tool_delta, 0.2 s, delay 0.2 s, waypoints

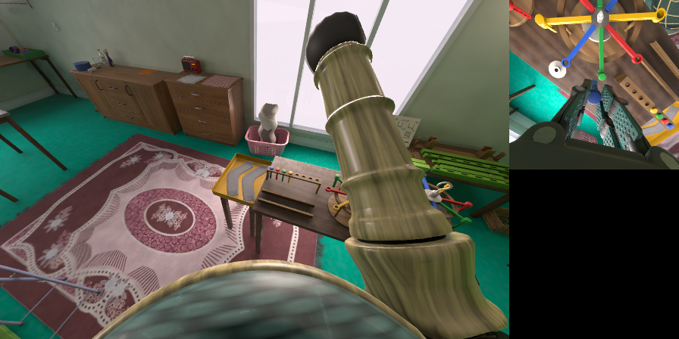R 496 587 665, 0 100 0, -100 0 -9, 20. Base. Head -8 46. Camera 872, 0 72 69, 100 0 0

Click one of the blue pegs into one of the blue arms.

R518413514501499548480 B500500500 E501500
